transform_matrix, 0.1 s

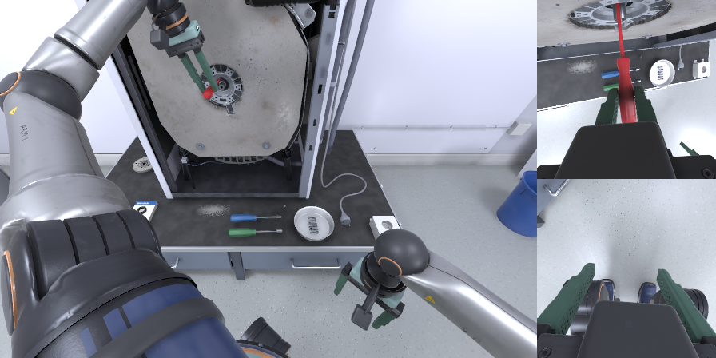R 345 39 222, 0 0 -100, 0 -100 0, 80. L 399 574 518, 31 -8 -95, 66 -70 28, 20. Head 45 44. Camera 98 58 753, 51 51 -69, 71 -71 0
right matrix: 1.000 0.000 0.000 0.345 0.000 -1.000 -0.001 0.039 0.000 0.001 -1.000 0.222; gripper: 0.080
left matrix: 0.684 0.663 0.306 0.399 0.713 -0.696 -0.084 0.574 0.157 0.275 -0.948 0.518; gripper: 0.020
head: 0.785 0.768

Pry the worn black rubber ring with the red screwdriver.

left matrix: 0.708 0.656 0.261 0.399 0.699 -0.702 -0.133 0.577 0.096 0.277 -0.956 0.525; gripper: 0.000
